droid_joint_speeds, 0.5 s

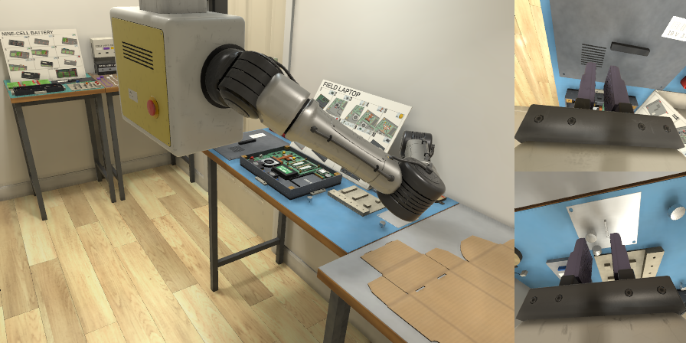R joints 46 45 -56 88 61 -89 129, 540 -321 55, 0 0 -100, -100 8 0, 27. L joints 97 68 -122 111 83 -65 -51, 439 392 125, 0 0 -100, 100 -8 0, 15. Torso joints 376. Base. Camera -433 -840 624, 57 70 -44, 79 -62 3

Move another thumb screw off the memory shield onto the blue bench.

[0.04, -0.05, 0.00, -0.09, 0.00, -0.01, -0.04, 0.71, 0.00, 0.00, 0.00, 0.00, 0.00, 0.00, 0.00, 0.84, 0.000, 0.000, 0.000, 0.000]
